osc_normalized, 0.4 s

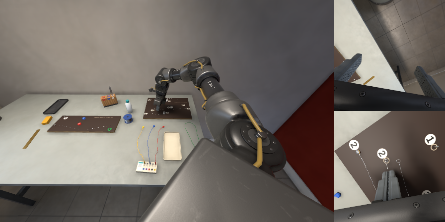R 600 -532 858, 20 7 -98, 37 -93 1, 1. L 578 258 1262, 0 0 -100, 0 100 0, 110. Base. Head -49 41. Camera 105 -64 1424, 49 -57 -66, -76 -65 0

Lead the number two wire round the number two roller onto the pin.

[-0.007, 0.000, -0.020, 0.000, 0.000, 0.000, 0.91, 0.000, 0.000, 0.000, 0.000, 0.000, 0.000, -1.00, 0.000, 0.000, 0.000, 0.000, 0.000]
